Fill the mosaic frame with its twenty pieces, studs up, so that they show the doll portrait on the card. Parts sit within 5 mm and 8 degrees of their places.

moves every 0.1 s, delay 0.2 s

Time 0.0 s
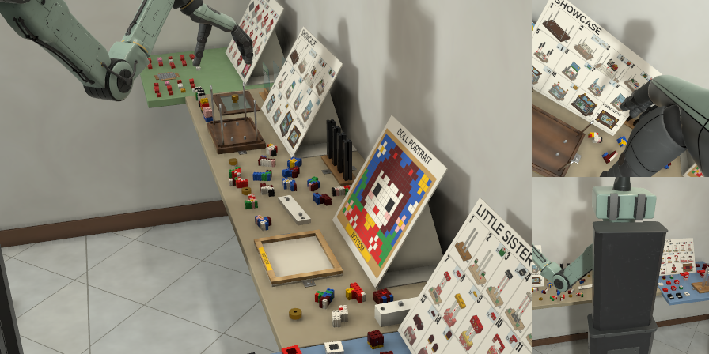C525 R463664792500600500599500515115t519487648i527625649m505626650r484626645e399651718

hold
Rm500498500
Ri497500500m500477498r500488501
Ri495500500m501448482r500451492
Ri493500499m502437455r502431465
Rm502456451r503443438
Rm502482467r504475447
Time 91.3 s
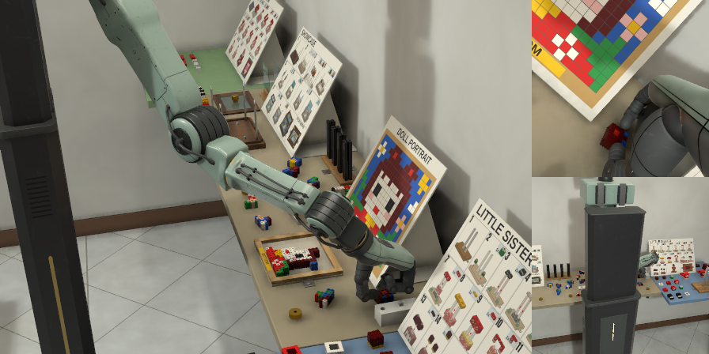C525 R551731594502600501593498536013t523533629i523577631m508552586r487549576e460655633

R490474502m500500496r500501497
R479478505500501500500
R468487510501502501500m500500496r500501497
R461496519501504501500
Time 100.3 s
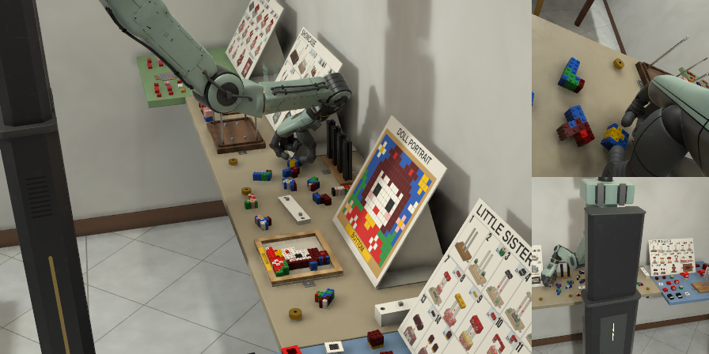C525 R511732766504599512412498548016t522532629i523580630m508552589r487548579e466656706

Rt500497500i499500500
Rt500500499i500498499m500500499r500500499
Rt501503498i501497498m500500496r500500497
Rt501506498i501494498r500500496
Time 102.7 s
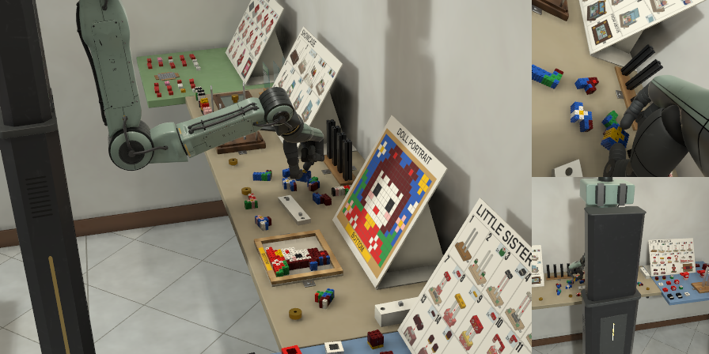C525 R516720713510599496559498581014t522533629i523578631m508554576r487552567e411676674

R506500448499538500500
R506501447498539500500
R506501447498539499500
R506501447498538499500
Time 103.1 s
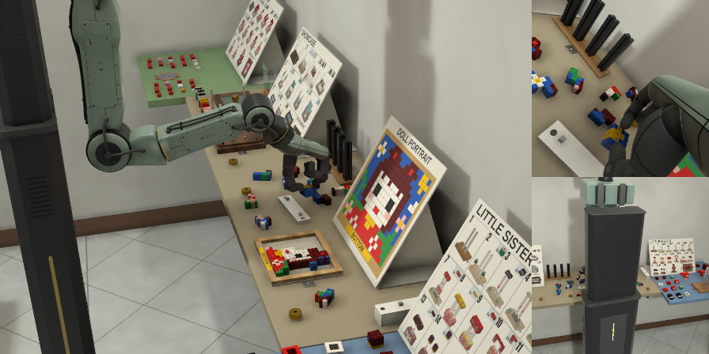C525 R518720690505600492594498535014t522533629i523578631m508554576r487552567e403676674

R506501446498538500500
R507501444499538500500
R506501444499538500500
R506501445498538500500
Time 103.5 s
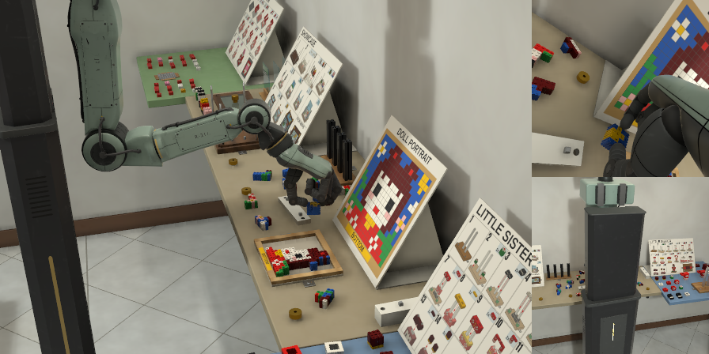C525 R520720667499600490597499478014t522533629i523578631m508554576r487552567e405676675

R505502448498537500500
R505501451498535500500
R504501456498533501500
R504502462499530501500
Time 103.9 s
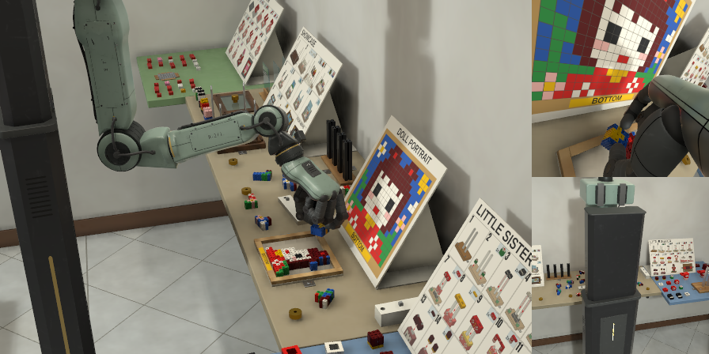C525 R521721643494600492570499429014t522533629i523578631m508554576r487552567e417676674

R503502469499526500500
R502501476498523501500
R501504485498516501500
R501508492499509500500
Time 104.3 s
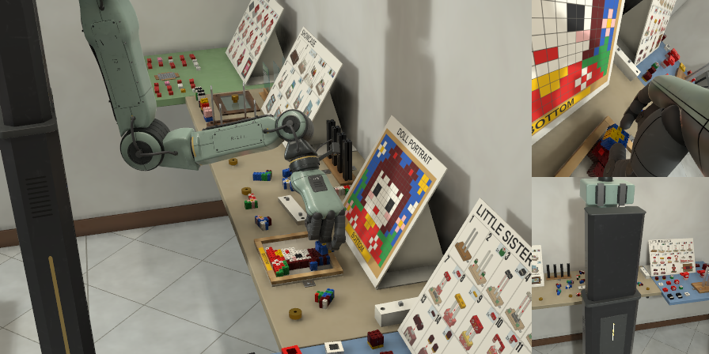C525 R522722628491600496534499406014t522533629i523578631m508554576r487552567e430675672

R500507497500504500500
hold
hold
R500501500500501500500
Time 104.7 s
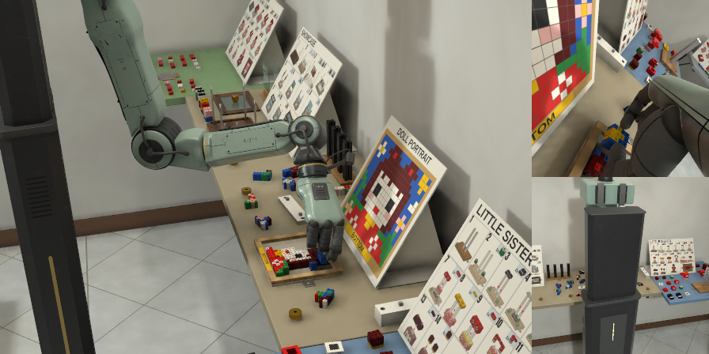C525 R522724625490599496522499402014t522533629i523578631m508554576r487552567e433674671

R500502501501501500500
R500503501501501500500
R500504500
R500505500
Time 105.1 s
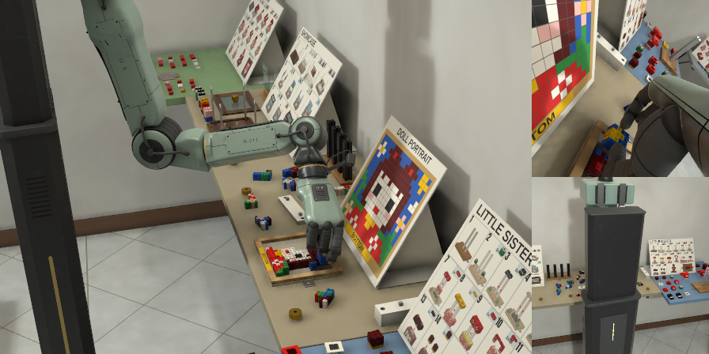C525 R522725625490599497521499402014t522533629i523578631m508554576r487552567e433674671

R499505500
R498504502
R497503503
hold
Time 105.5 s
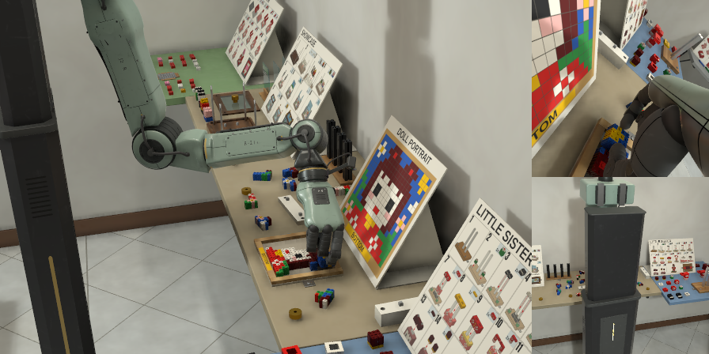C525 R522727625490599497520499402014t522533629i523578631m508554576r487552567e432675671

R499501501
R500503500
R500505500
R501503500
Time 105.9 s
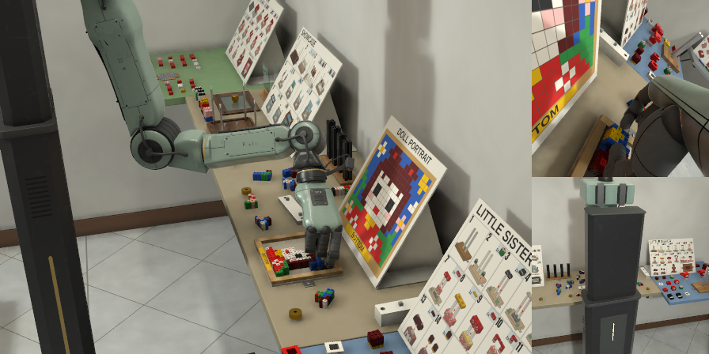C525 R521728626490599497520499402014t522533629i523578631m508554576r487552567e432675671

R501501499
R501501499
hold
hold
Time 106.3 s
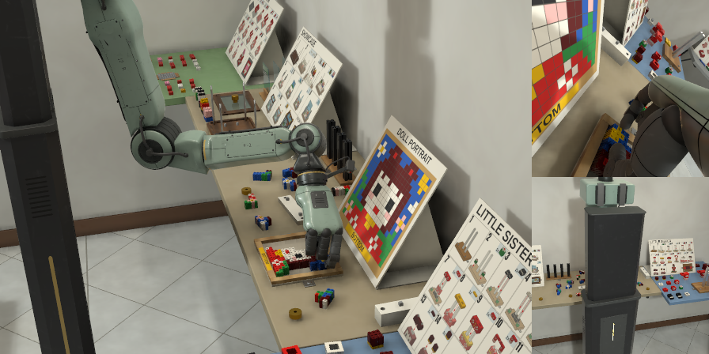C525 R522729626490599497520499402014t522533629i523578631m508554576r487552567e432675671

hold
Rt500503499i501496499
Rt499500500i500499500
Rt500499500i500501500
hold
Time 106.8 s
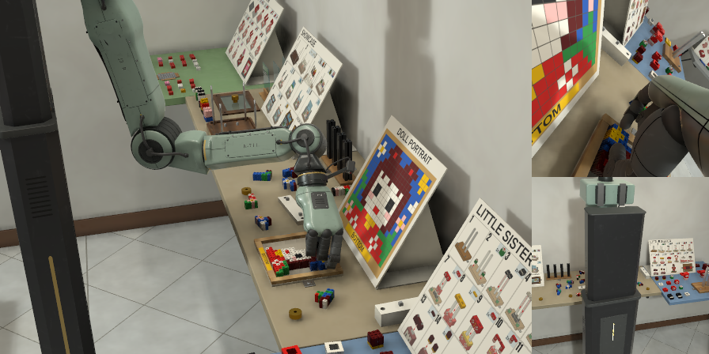C525 R522729626490599497520499402014t522533629i523578631m508554576r487552567e432675671

Rt501498500i500502500
Rt500496500i499505500m500499506r500498505
Rm500500507r500499506
Rm500500507r500499506
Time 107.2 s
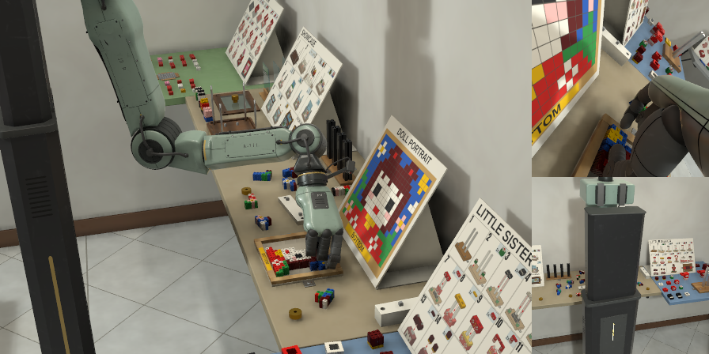C525 R522729626490599497520499402018t522530629i523580631m508554578r487551568e432675671

Rm500500506r500499506
Rm500499506r500499506
R500495500r500499505
R500486501500499500500
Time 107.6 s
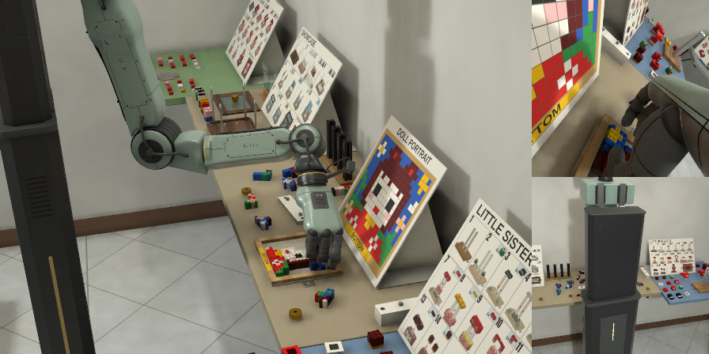C525 R522729626490599497520499402021t522528629i523583631m508553587r487549577e432675671

R501480505500493500500
R501477511501485500500
R502476519501478499500
R503475528501472498500
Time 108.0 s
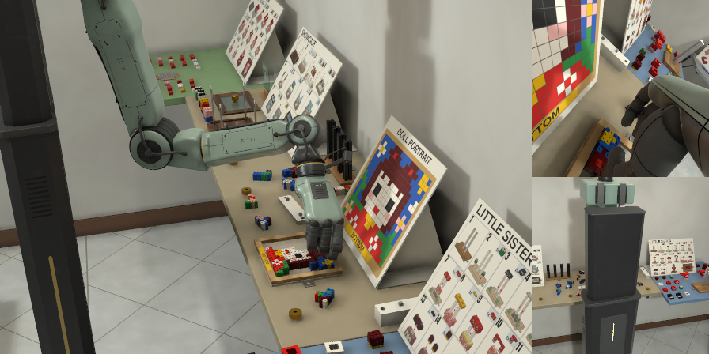C525 R522722628491600497532500405021t522528629i523583631m508553589r487549580e430675672

R503475534501467498500
R503476535502465498500m500500501
R503476535503464499500
R503476535503463499500t500501499
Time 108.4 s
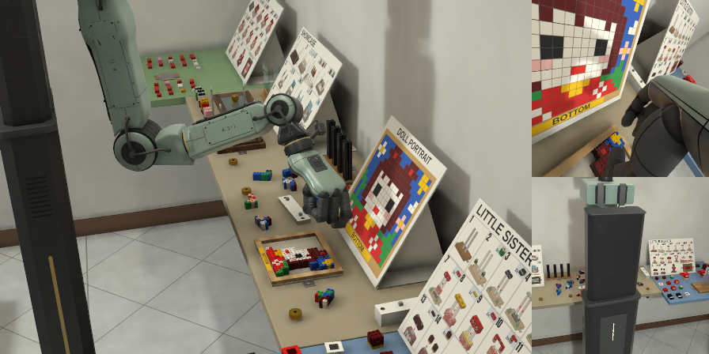C525 R524710642495600495572500431021t522528629i523583631m508553589r487549580e420676674

R502475534503463499500
R501475531503464499500
R501476528503466499500
R501477524504468500500
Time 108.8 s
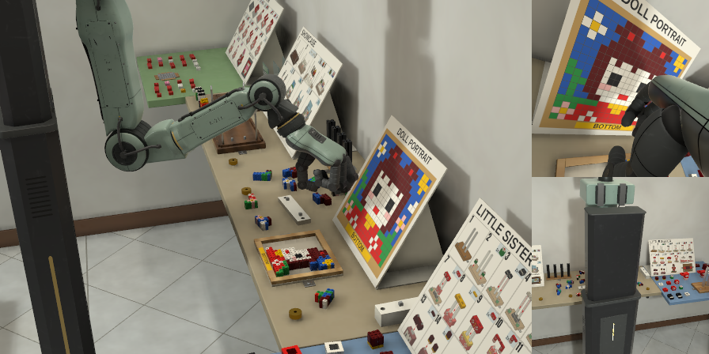C525 R525699657499600496598500480020t522529628i523583631m508553590r487549580e417676674

R501482518503472501500
R501488513503476501500
R501494508503483501500
R500498503
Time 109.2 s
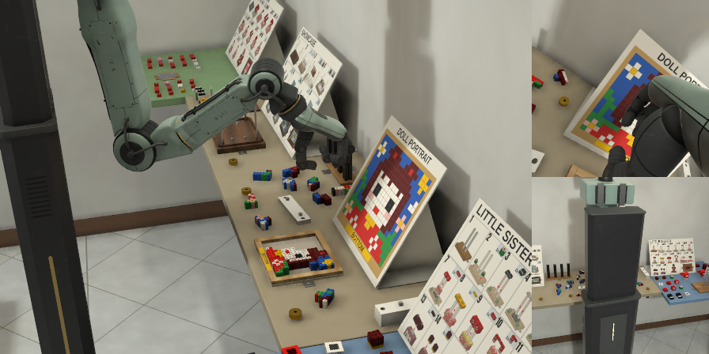C525 R526691666500600499597500526020t522529628i523583631m508553590r487549580e424676672

hold
R500500500500500500500
hold
hold
R500498500
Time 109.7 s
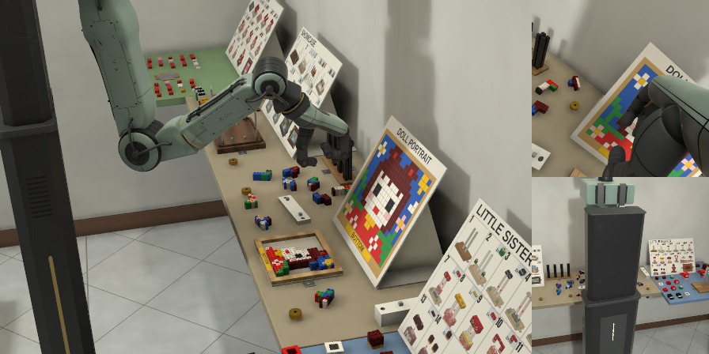C525 R526691666500600500596500529020t522529628i523583631m508553590r487549580e425676671

R500493500e500493500
R500485500e499484500
R500478500e500479500
R499474500e502479499
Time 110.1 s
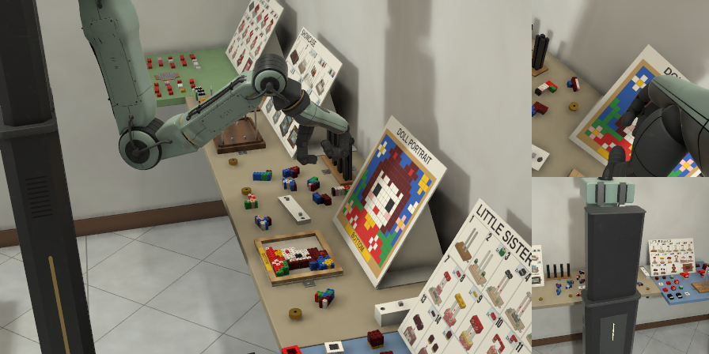C525 R526687666500600500596500529020t522529628i523583631m508553590r487549580e426672671

R500475500e503480499
R500480500e501480500
R500481500e500480500
R500482500e500480500
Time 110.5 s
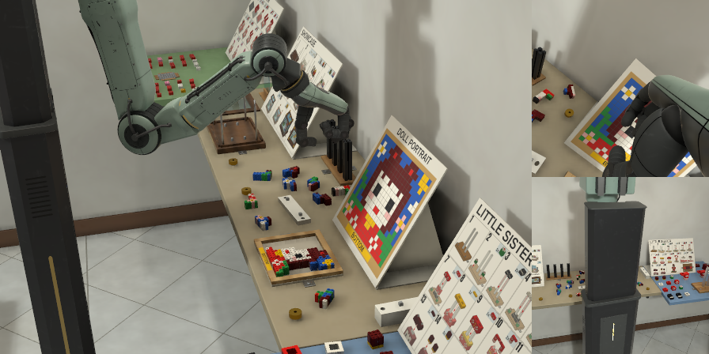C525 R526675666500600500596500529020t522529628i523583631m508553590r487549580e426663671

R500481500e500480500
R500480500e500480500
R500483500e498480500
R500490500e497484501
